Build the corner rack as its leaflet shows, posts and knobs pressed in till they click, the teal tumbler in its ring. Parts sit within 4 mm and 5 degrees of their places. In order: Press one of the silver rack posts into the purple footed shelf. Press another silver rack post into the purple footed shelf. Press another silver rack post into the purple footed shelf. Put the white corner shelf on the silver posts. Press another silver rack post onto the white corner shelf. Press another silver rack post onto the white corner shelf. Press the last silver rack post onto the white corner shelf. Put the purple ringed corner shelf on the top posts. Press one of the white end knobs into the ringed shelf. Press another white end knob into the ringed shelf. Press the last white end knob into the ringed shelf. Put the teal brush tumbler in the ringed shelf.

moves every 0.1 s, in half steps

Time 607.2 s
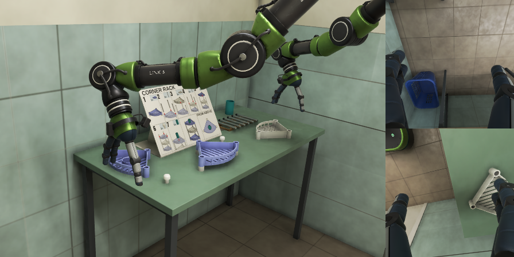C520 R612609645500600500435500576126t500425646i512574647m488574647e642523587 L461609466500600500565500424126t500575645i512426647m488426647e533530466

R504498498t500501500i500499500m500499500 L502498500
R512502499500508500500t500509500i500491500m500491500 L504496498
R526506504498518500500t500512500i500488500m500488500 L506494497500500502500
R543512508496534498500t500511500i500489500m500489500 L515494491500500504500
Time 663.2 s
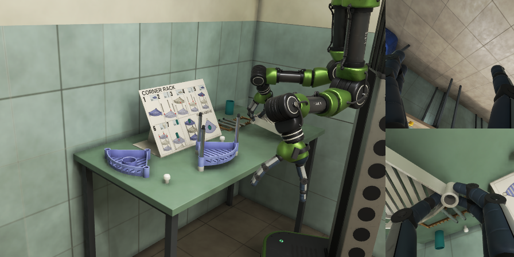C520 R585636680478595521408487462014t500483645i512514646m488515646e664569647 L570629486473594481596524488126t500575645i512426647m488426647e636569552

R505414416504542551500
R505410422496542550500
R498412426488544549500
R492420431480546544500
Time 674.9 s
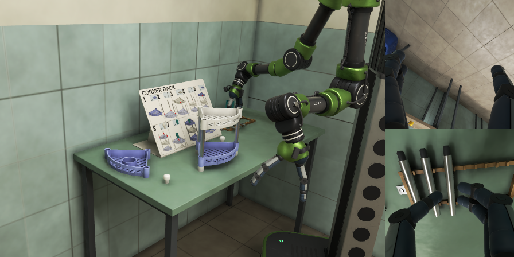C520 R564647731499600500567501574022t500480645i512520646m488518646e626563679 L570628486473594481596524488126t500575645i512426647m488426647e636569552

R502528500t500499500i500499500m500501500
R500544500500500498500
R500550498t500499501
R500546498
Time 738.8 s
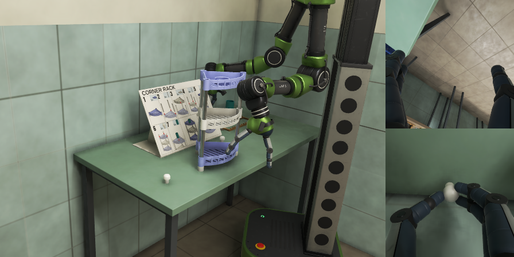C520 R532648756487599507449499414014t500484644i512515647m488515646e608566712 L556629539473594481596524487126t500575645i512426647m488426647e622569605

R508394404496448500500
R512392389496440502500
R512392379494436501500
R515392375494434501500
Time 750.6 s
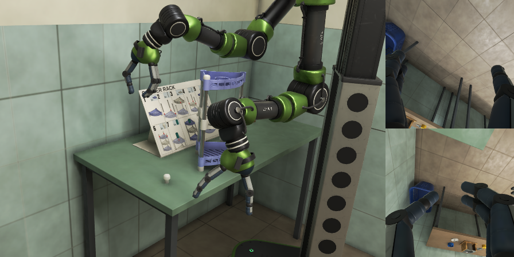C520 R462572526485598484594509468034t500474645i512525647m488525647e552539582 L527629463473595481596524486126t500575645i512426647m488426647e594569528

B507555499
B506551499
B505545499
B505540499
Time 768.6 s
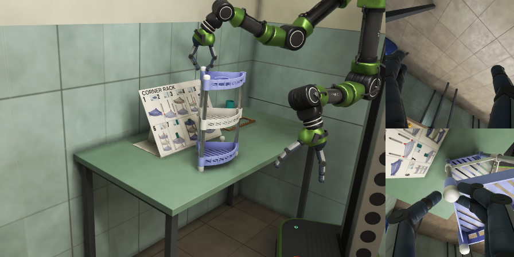C520 R515569626503600499600497493025t500478645i512521646m488520646e608537655 L594629518473595481596524486126t500575645i512426647m488426647e661569583

R502464502i500505500m500505500
R503442506t500499501i500501501
R506436521498504502500
R513454539498508502500
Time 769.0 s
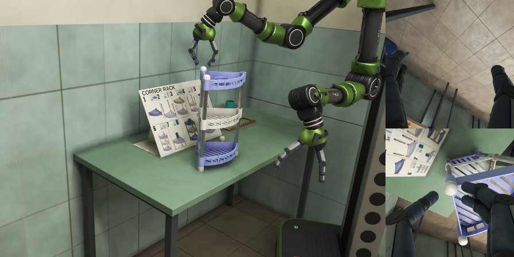C520 R515562627503600499600497492034t500474646i512526647m488525646e606536655 L594629518473595481596524486126t500575645i512426647m488426647e661569583

R522502566496512502500
R531550583496514502500
R540590590496516504500
R545610586496516504500
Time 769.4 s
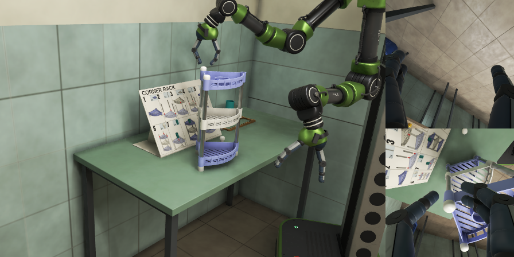C520 R518566637501600496599498485034t500474646i512525647m488525646e611543661 L594629518473595481596524486126t500575645i512426647m488426647e661569583

R548624574496514504500
R549630564496512502500
R552636555496512502500
R552638549496510502500
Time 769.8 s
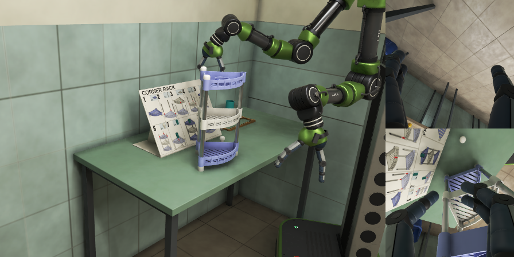C520 R525586648500600494598499478034t500474646i512525647m488525646e623554668 L594629518473594481596525486126t500575645i512426647m488426647e661569583

R552638545494510501500
R552638545494510501500
R555640543494510503500
R555640541494510503500
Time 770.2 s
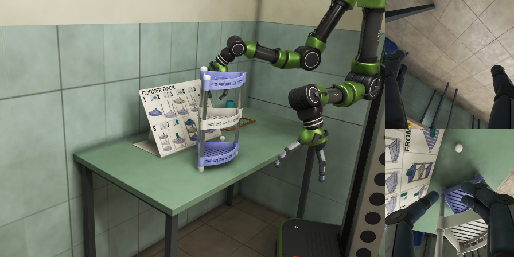C520 R533608655499600491596499473034t500474646i512525647m488525646e635561673 L594629518473595481596525486126t500575645i512426647m488426647e661569583

R553640537492510503500
R549640532492510505500
R544632526
R536622519494506503500
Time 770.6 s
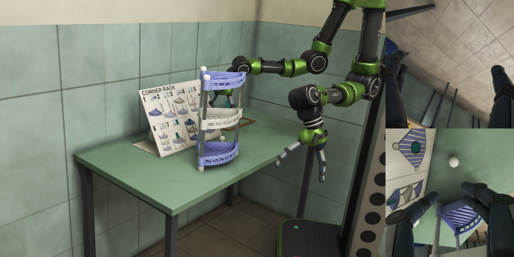C520 R541630660496599487595499468034t500474646i512525647m488525646e644565676 L594629518473594481596525486126t500575645i512426647m488426647e661569583

R527602512
R517582508
R510552505
R506526503500500502500
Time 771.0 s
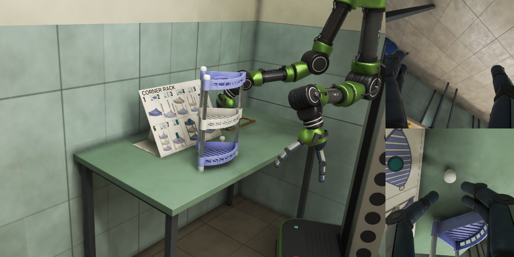C520 R544645661495599485594499467034t500474646i512525647m488525646e645566677 L594629518473594481596524486126t500575645i512426647m488426647e661569583

hold
hold
hold
hold
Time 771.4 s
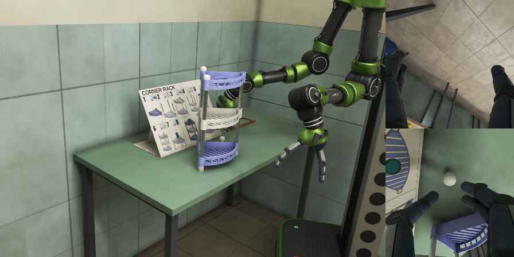C520 R544646661495599485594500467034t500474646i512525647m488525646e646566677 L594629518473595481596524486126t500575645i512426647m488426647e661569583

hold
hold
R500500498
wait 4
R502516502
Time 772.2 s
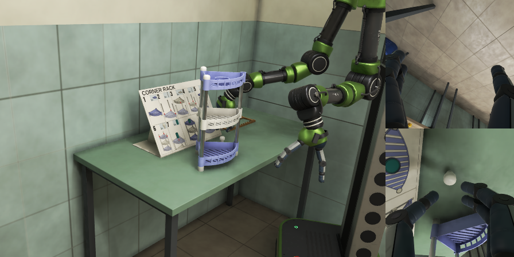C520 R544646661495599485594500467034t500474646i512525647m488525646e645566677 L594629518473595481596524486126t500575645i512426647m488426647e661569583

R502534502
R504546504
R502546504
R502540504
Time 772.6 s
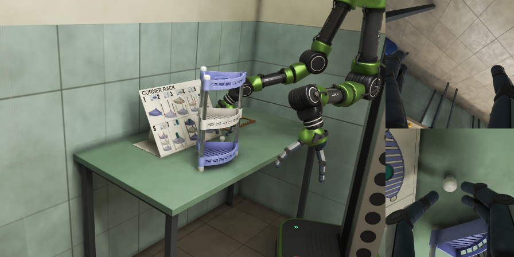C520 R544652661495599485594500467034t500474646i512525647m488525646e643565677 L594629518473594481596524486126t500575645i512426647m488426647e661569583

R502534502
R504522502
hold
hold
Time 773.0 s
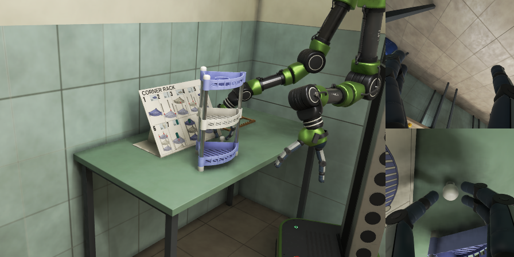C520 R544656662495599485594500467034t500474646i512525647m488525646e641564676 L594629518473594481596524486126t500575645i512426647m488426647e661569583

R502500500
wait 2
Rt500505500i500495500m500497501
Rt500506500i500494500m500496501
Rt500506500i500494500m500495500
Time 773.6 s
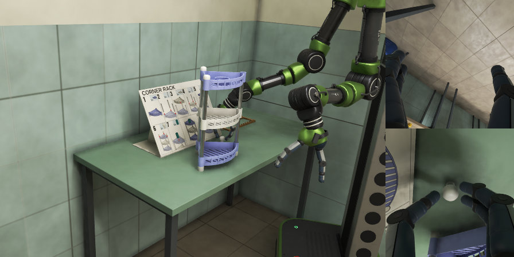C520 R544657662495599485594500467028t500478646i512522647m488524647e641564676 L594629518473595481596524486126t500575645i512426647m488426647e661569583

Rt500506500i500494500m500494500
Rt500506500i500494500m500494500
Rt500506500i500494500m500494500
Rt500500499i500499499m500494499
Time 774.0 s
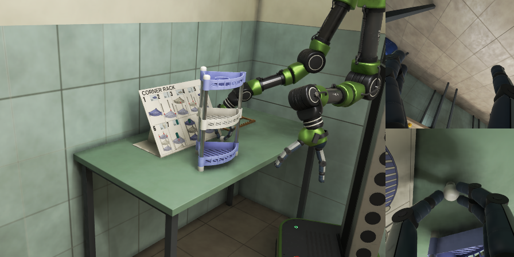C520 R544656662495599485594500467018t500483646i512518648m488518647e641564676 L594629518473594481596524486126t500575645i512426647m488426647e661569583

Rt500503499i500497499m500498499
Rt500513495i500490496m500492497
Rt500522490i500483493m500486494
R502494500t500524488i500481492m500483493
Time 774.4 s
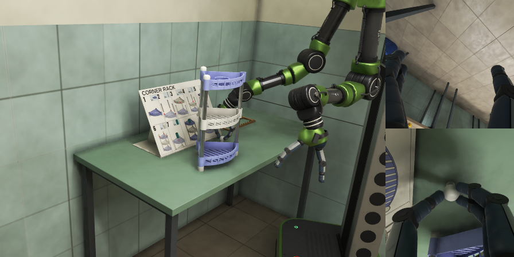C520 R544657662495599485594500467015t500484645i512517647m488516647e641564676 L594629518473595481596524486126t500575645i512426647m488426647e661569583

R500470500t500522489i500480492
R500442500t500521490i500479492m500483493
R500404496502500500500i500479491m500482492
R503380488504500500500t500521490i500478491
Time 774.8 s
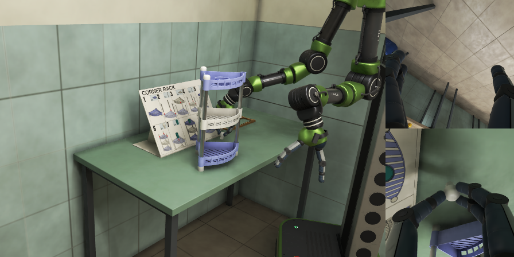C520 R544650662495599485594500467014t500486644i512517647m488516647e644565677 L594629518473595481596524486126t500575645i512426647m488426647e661569583

R508360481504502500500t500522489i500477490m500481492
R512354475504502500500t500523489m500480492
R517350471504502500500
R519350469504502500500i500476490
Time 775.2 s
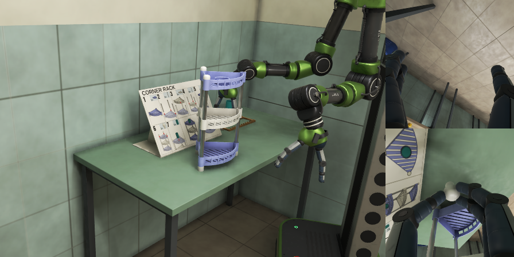C520 R545628658494599488594502466013t500486644i512517647m488516646e649567676 L594629518473595481596524486126t500575645i512426647m488426647e661569583

R521350468
R521350468
R523350468500500502500
R523350468
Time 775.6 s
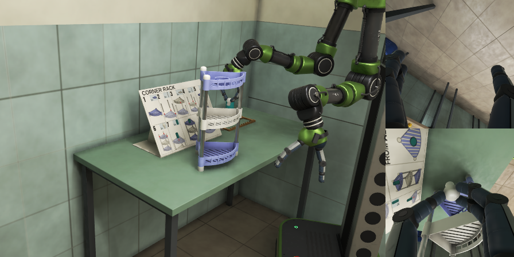C520 R548604653493599489594503465013t500486644i512517647m488516647e650567675 L594629518473595481596524486126t500575645i512426647m488426647e661569583

R523350468502500502500
R523350466
R522352460
R522354452500498500500
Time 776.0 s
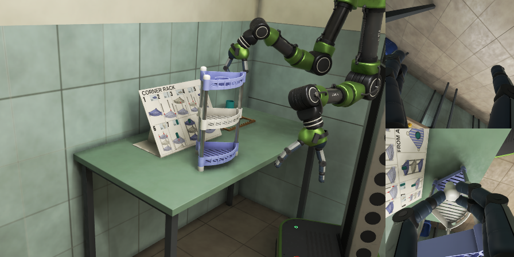C520 R551581648491599490594505465013t500486644i512517647m488516647e646565672 L594629518473594481596524486126t500575645i512426647m488426647e661569583

R523362440498498498500
R522372428496498498500
R523394420494498496500
R523422422492498495500
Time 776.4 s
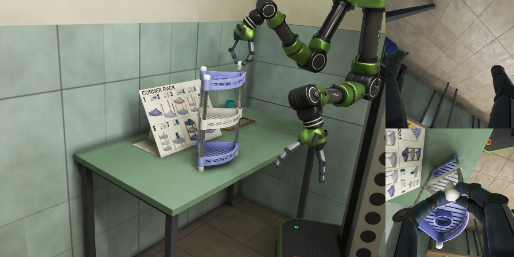C520 R554561637492599488594504466013t500486644i512517647m488516647e636561665 L594629518473594481596524486126t500575645i512426647m488426647e661569583

R519466437494498496500
R514504459494498496500
R508518479
R505516492
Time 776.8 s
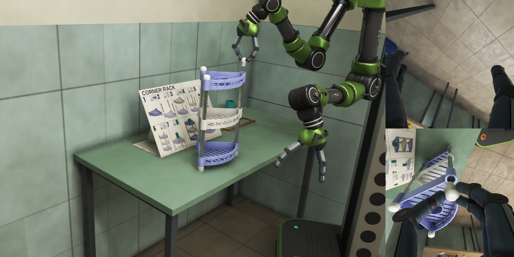C520 R556558629495599486594500467013t500486644i512517647m488516647e634559661 L594629518473595481596524486126t500575645i512426647m488426647e661569583

hold
hold
Rt500522490i500476489m500480491
hold
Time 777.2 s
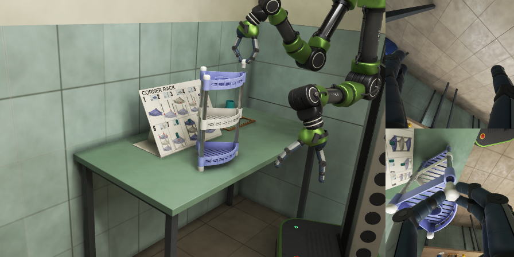C520 R556559628495599485594500467013t500486644i512517647m488516646e635559661 L594629518473595481596524486126t500575645i512426647m488426647e661569583

hold
hold
R504498504
hold
hold
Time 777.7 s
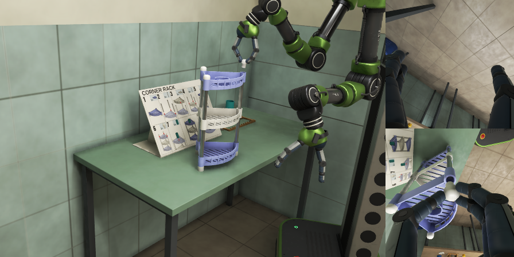C520 R556559629495599485594500467013t500486645i512517647m488516646e635559661 L594629518473595481596524486126t500575645i512426647m488426647e661569583

hold
R504500502
R504504502
R504508502498500498500
R502512502496500496500
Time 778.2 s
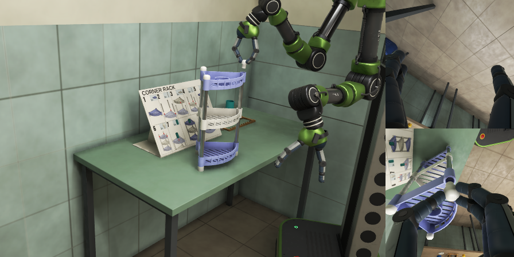C520 R556560629495599485594499467013t500486645i512517647m488516646e635559662 L594629518473595481596524486126t500575645i512426647m488426647e661569583

R502514502494500496500
R502514502494500496500
R502514500
R502514500
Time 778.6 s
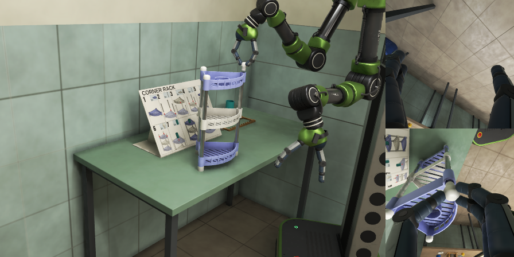C520 R556562629498598482594496467013t500486645i512517647m488516646e635560663 L594629518473595481596524486126t500575645i512426647m488426647e661569583

R502514500
R502514502
R502514502
R504514502
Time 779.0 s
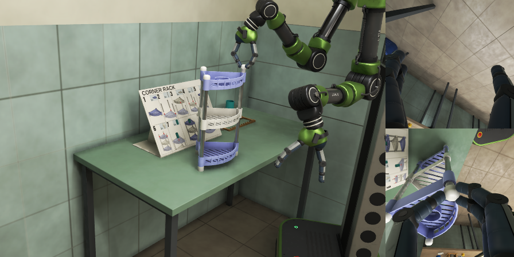C520 R556565629498598482594496467013t500486645i512517647m488516646e636560663 L594629518473595481596524486126t500575645i512426647m488426647e661569583

R504514502
R504514500
R502514500
R504514500
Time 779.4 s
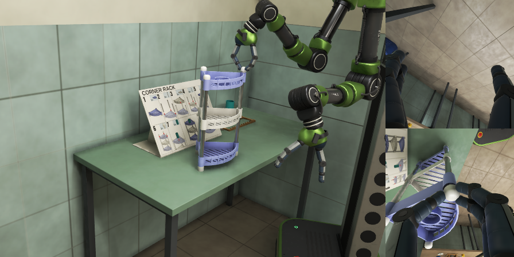C520 R556567628498598482594496467013t500486645i512517647m488516646e638561664 L594629518473595481596524486126t500575645i512426647m488426647e661569583

R504514502
R504514502
R504514502
R504518502
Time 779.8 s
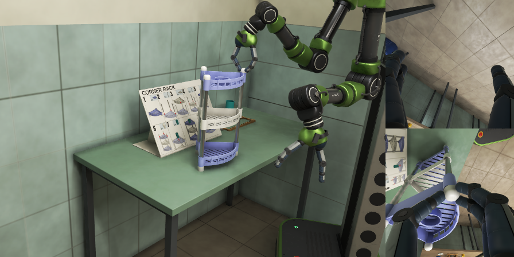C520 R556568628497598482594496467013t500485645i512517647m488515646e638561664 L594629518473594481596525486126t500575645i512426647m488426647e661569583

R502518502
hold
hold
hold
R504512502t500511496i500488496m500490497
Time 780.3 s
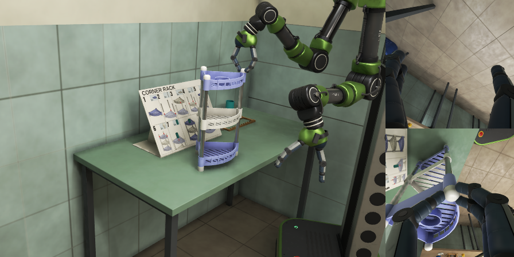C520 R556569628497598482594497467013t500485645i512517646m488515646e638561664 L594629518473594481596525486126t500575645i512426647m488426647e661569583

R504508502t500501500i500499500m500499500
R504504502t500499500i500501500m500501500
R504500502500500500500t500498500i500503500m500503500
Rt500497500i500504500m500504500
